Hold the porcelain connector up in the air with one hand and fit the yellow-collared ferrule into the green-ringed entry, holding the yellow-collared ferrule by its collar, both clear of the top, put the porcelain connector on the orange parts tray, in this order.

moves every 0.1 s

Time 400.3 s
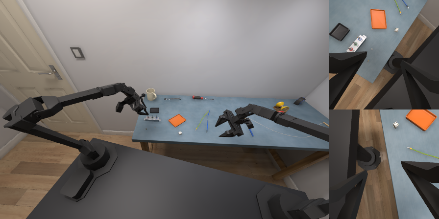C543 R576636352452587514503486599066 L474624377546588512529498404066

R499493501502500501500 L501495501501500499500
R499493504 L505496500502503499500
R500492507504500502500 L510497498503508501500
R501493512506498503500 L520500496506517504500
R503494518508497503500 L530505494508526507500
R503496521509496503500 L536508492511534509500
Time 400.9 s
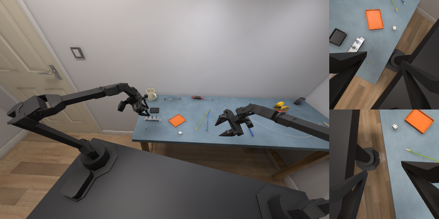C543 R577636353450585516501482598066 L478625376544589509515503401066

R503498522509496503500 L539510492513539510500
R502500520509495504500 L538510493514542510500
R502502517509495503500 L536509494514542510500
R502502515509495503500 L534508494514543509500
R502502514509495502500 L531507494515543509500
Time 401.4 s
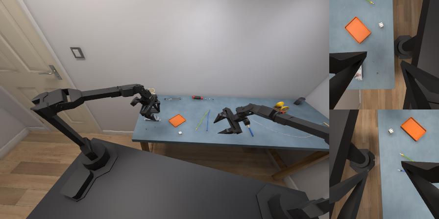C543 R578638359447582520495473596066 L490630373535594504465517408066

R502503513509495502500 L529506495515543509500
R502503512509495502497 L527506496515543509500
R502503512510495502500 L526506496514543509500
R502502512510494501496 L526506496514543509497
R502503512510494501500 L525506496514543509500
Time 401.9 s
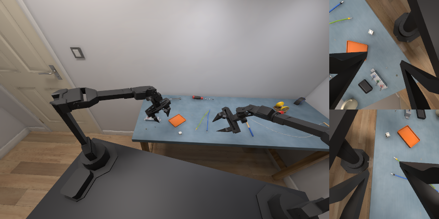C543 R578639364443578526486459590059 L500635371523597505414523454063

R501503511509495501496 L525506497513543509500
R501503511509495500500 L524506497513543509500
R501503510510495500496 L523506498513543509496
R501503510510495500500 L522505498512543510500
R501504510510495500496 L522505498512543510500
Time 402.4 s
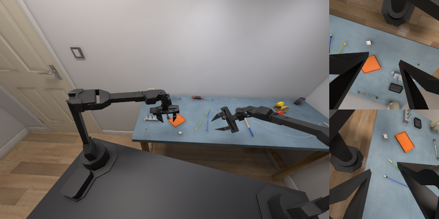C543 R578641367441574531478448583051 L508639370514599510402512514059

R501504510510495499500 L521504498511543511500
R501504510510495499496 L521504499511543511496
R500504510510495498500 L520503499511543512500
R499504509510496498495 L520503500510543512500
R498504509510495498500 L519503499510543513500
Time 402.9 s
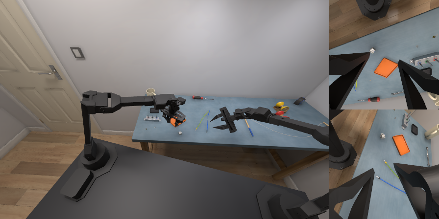C543 R578643371440571536470438573038 L515643369505598518427491568055

R497504508510495498496 L518504499509542514496
R496504507510494498500 L518504499509542515500
R496504507509495497496 L517504499509542515500
R496504508509495497500 L517504499508542516500
R496505508509495497496 L516504500508541517497
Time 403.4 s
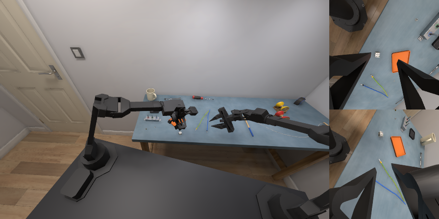C543 R578645374440569540462431562030 L520647369497596528481472594051

R496503510510494497500 L516504500508541518500
R495500513511494497497 L516504501507540519500
R495500514512495496500 L516504501507540519500
R494500514512495496500 L515505501506539520500
R493501513511495496500 L515505502506539521500
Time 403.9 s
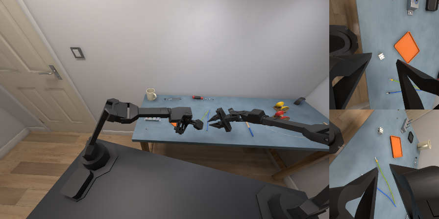C543 R577648377440567544453426549023 L525651369490591540543468585048

R493502512510495496500 L514505502505538523497
R492504513510495495500 L514506503505537524497
R491506513510494495500 L513507503505536524500
R490506513508495496500 L512508504504532522500
R490506512 L511508505503527520500
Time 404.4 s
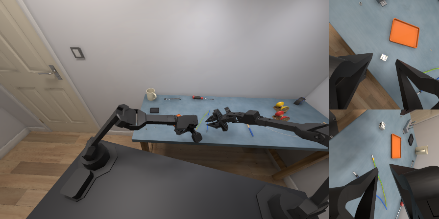C543 R575652380441566547445425537023 L529655370484585550584485553045

R491504511 L510508506502519515500
R493501509502499500500 L508508507
R494498508 L506505507
L504500505501501500500
L504496505
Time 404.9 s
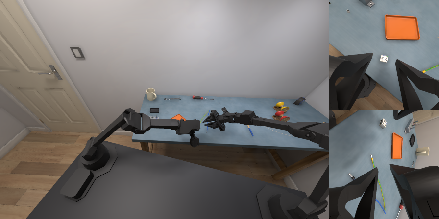C543 R572655382441566546443425535023 L531661372480581555594501534045

hold
hold
hold
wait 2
L503498501
L503503501501501499500
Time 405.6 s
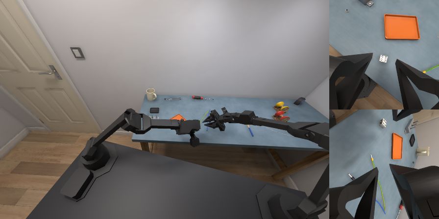C543 R572655383441566546443425535023 L531662372479581555594501534045

L503512502
L503519504
L502523506501502499500
L501522508
L500516509501502498500
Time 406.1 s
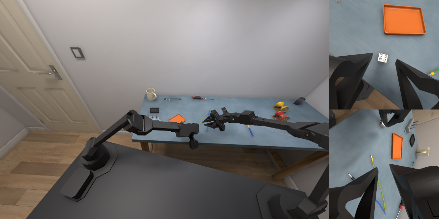C543 R572655383441566546443425535023 L532669373481581555595500532045

L499510508
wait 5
L501495503
hold
hold
L501497502500500499500
L500500502499500499500
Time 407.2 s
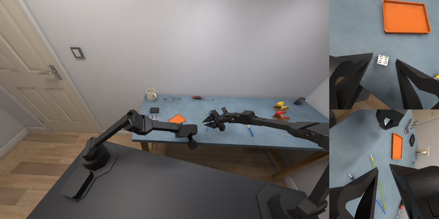C543 R572655383441566546443425535023 L532673374482581556595500531045

L500503502
L499505501
L499505501499500499500
L499504501
hold
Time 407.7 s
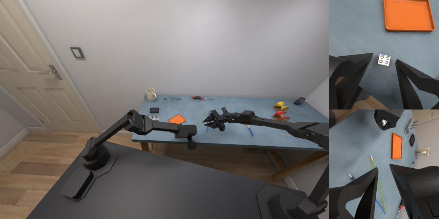C543 R572655383441566546443425535023 L531675374482582554595500531045

L500500502
hold
L501498502500500499460
L501497502500500499460
L501497501500500499464
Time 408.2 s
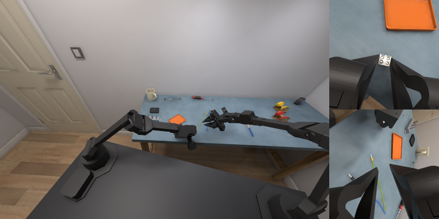C543 R572655383441566546443425535023 L531676374483582554595500531019

hold
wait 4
R496495505499498502500 L502482501501500497500
R494497507495496503500 L502467501501500494500
R491500509488493503500 L500455501501501493500
R490503511483491501500 L500442501500503489500
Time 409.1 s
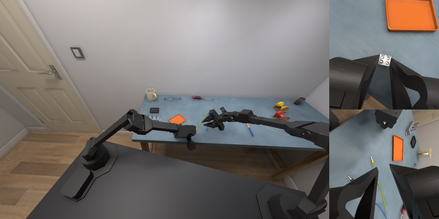C543 R571656383438568540443426537023 L530675374482582554595500531019

R489505511479489496500 L501428502497510481500
R490506509478489491500 L502421503495517473500
R492506508479491485500 L506419505494524463500
R494506507481493480500 L511421506495526457500
R495506507484496476500 L516432505497525458500
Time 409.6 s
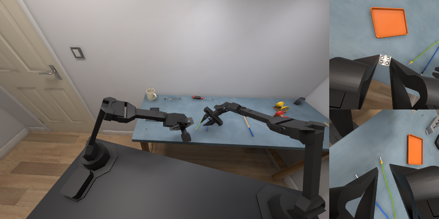C543 R568660386445583510431448551023 L531656375519586548596473510019

R497506506486499474500 L519444504498521462500
R497506507490502473500 L519465502499515472500
R498506507492504472500 L516480502500510481500
R498506508495506473500 L511486501500506488500
R498508507497506476500
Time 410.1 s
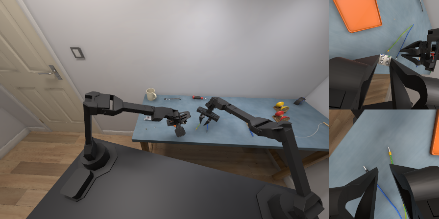C543 R568665387478597495422486560023 L537649375555575537583444492019

R497511506499504483500 L503486501
R497513506499502490500
R496512505
R497508504500500498500
hold
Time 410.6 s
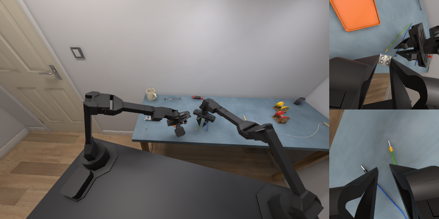C543 R567673388494599492423500564023 L537649375556574536581443491019

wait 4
R497493503
hold
hold
R495473504504500502500
R492459504506499503500
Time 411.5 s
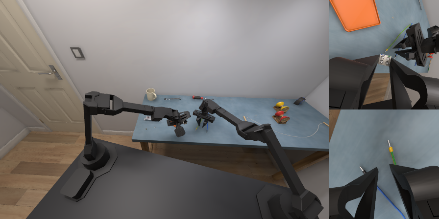C543 R567674388494599491423501563023 L537649375556574536582443491019

R482463502506497503500
R473472500505496503500
R472483500504495503500
R478497500502496502500
R487509500500498501500
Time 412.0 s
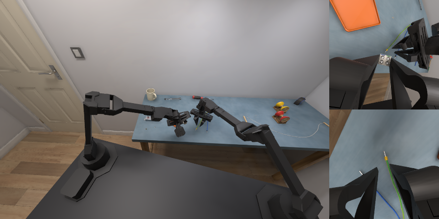C543 R561670387493600493420499560023 L537649375556574536582443491019

R493510501
R495503502
hold
hold
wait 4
R494493504
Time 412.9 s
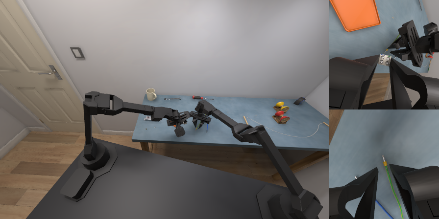C543 R560675387494599491420501560023 L537649375556574536582443491019

R492495505503499502500
R491496506504498502500
R491497505
R492497505
R494498505
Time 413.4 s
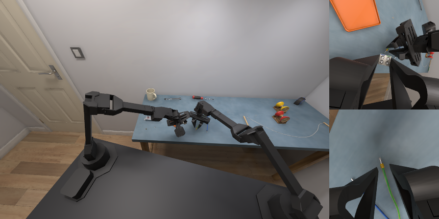C543 R559676387493599492419499559023 L537649375556574536582443491019

R496499504
R497499503502500501500
hold
R498497501
hold
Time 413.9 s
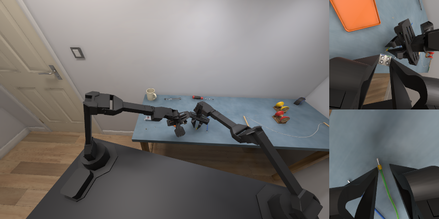C543 R558677388493600493419498559023 L537649375556574536582443491019

hold
R500492502
R501489504500500500493
R502488504
hold
hold
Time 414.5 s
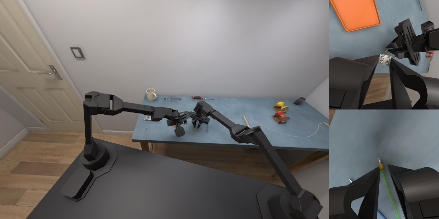C543 R558677388494599491419500559016 L537649375556574536582443491019

R500492504502500501484
R500492504
hold
hold
hold
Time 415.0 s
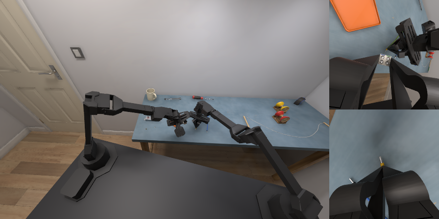C543 R558676388493599492419499559000 L537649375556574536582443491019

hold
hold
R500493503501500501523
hold
hold
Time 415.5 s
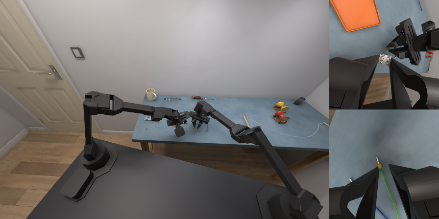C543 R559677388493599492419500559023 L537649375556574536582443491019

hold
R500493503
R499495502
R498498501501499500500
R498500500
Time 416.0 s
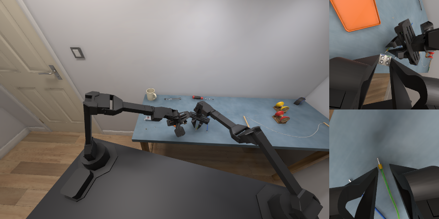C543 R559677388494599491419500559023 L537649375556575536582443492019

R498500500500499500500
R498500500
hold
hold
hold
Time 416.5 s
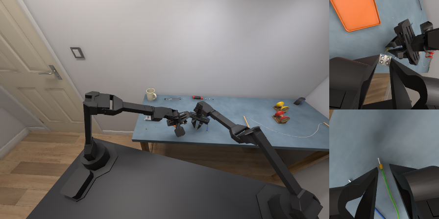C543 R559678388494599491419500559023 L537649375556575536582443492019

hold
hold
hold
hold
hold
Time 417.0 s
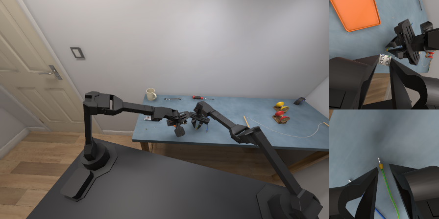C543 R559678388494599491419500559023 L537649375556575536582443492019

R498500500500499500477
hold
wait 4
R497480504503500502500
R495463507506500503500
R495451508508500504500
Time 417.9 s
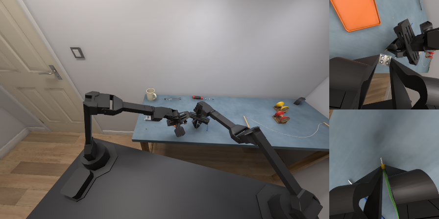C543 R558678388494599491419500559006 L537649375556575536582443492019

R496440508509499506500
R496429508510495511500
R497426506509491516500
R499427506509487521500
R502430506509484525500
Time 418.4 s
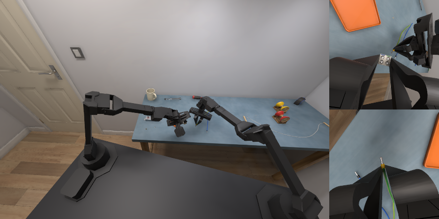C543 R558664388483598494415488551006 L537649375556575536582443492019

R503434506510483527500
R504438506511483528500
R504442505512484528500
R504444504514485528500 L503485501
R504446504516486529500 L508486500501500497500
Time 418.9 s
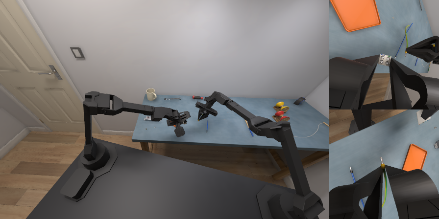C543 R559652389452588493415456527006 L537649375556575536582443492019

R504448504517488529500 L515487500
R504450504519490528500 L527486501
R503453504519491527500 L535488502502500498500
R500457504519493524500 L538488502
R497464503517495520500 L535488501
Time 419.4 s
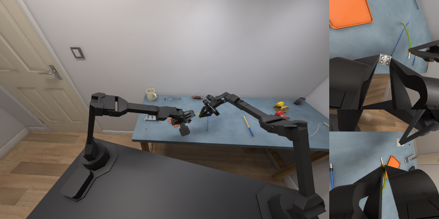C543 R560644390426567497433426503006 L545647376557574537581442491019

R493478502512497514500 L529489501
R490490501508498509500 L522489501
R491492501505499505500
R493492501503499503500 L509490500
R495493500
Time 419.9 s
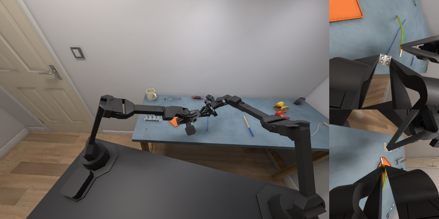C543 R558643390419559500442419494006 L552647377556574538581442491019

hold
hold
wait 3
R495493502
R493494504502500501500
R487496507503500501500
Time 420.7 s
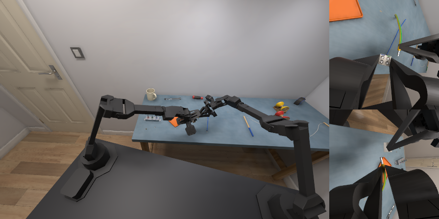C543 R557644390419558499442419495006 L552647377556574538581442491019

R482495508504500501500
R481485505508500501500
R483475499510500502500
R488472497510499502500
R492470495509499502500
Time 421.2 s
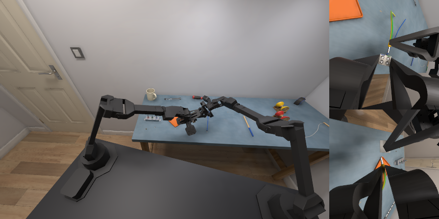C543 R552646391419559501441419491006 L552647377556574538581442491019

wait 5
R497470500
hold
hold
R497470499 L503491501500500497500
L502491502499499497500
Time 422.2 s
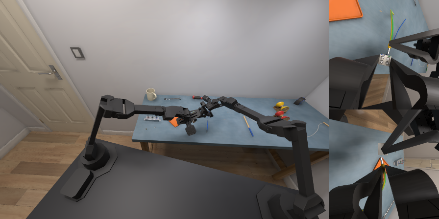C543 R551645390419559502441420490006 L552647376556574538581442491019

R497470499 L502491502498499497500
R497470499
hold
hold
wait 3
R497470498 L503490503500499497500
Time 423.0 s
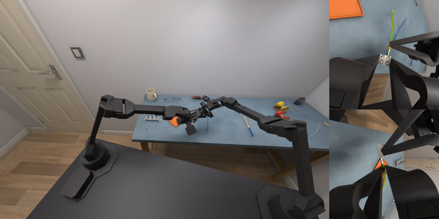C543 R551645390419559502441420490006 L552647376557574536581442493019

R497470496
R496470495 L503490502
R496470496 L503490501502500498500
R496473499 L503489502506502500500
R496476500505500502500 L502488504510504501500
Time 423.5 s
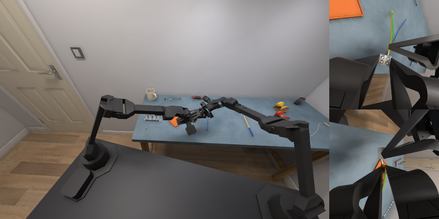C543 R551645388419559503441420489006 L552647377557574537581442492019

R496474499 L501488505511505502500
R496472498505500502500 L501488506509504502500
R496471496 L501489505503501499500
R496472495 L502490504496497495500
R496472494 L503491503491495493500
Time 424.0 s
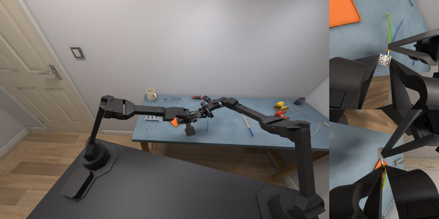C543 R552645389419559503441420490006 L552646377556573540582446484019

L503491503489494492500
R495471496 L503491503489494492500
R495470497506499503500 L504489503491495492500
L504489503494496494500
R495469498 L504488503
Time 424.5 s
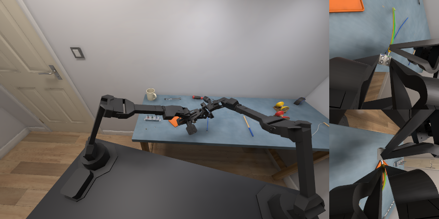C543 R552646387419559503441420490006 L553647376558574533579439499019

hold
hold
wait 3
R497469499501503503500 L502489504
R498470499498506504500 L502489503500499498500
R499471499495509504500 L502489502501500498500
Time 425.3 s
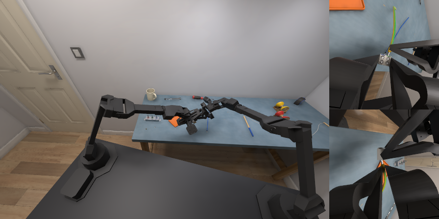C543 R552646387419559503441419495006 L553647376558575533579439500019

R499471498494510504500 L503488501503501498500
R500471498494510504500 L503488502
R499471497494510504500 L501489503504501499500
R497471496496507504500 L501489504504501500500
R495471495498505504500 L501489504504501500500
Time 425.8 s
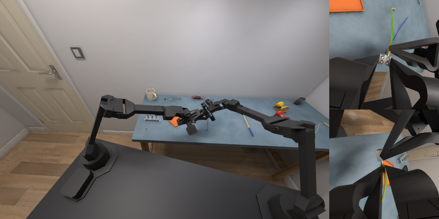C543 R553647386419559505443419514006 L553647375558574534580440497019

R494471495
R493470495 L501489506
R491470491504498503500 L499489512502499498500
R488470487504496503500 L496490519502497498500
R487470486504495503500 L495490522502496498500
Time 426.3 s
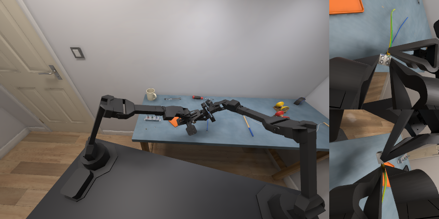C543 R553647385419558505443419517006 L552647375557574535580441495019

L496489522
R490474493504497503500 L498486515501497497500
R493477498504498502500 L501482509501498496500
R494478499504499502500 L501481508501499496500
L501481507
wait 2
R496480500504499502510 L502480505
R499481501504500502507 L503478502501499495500
R503476501504501502500 L504478502
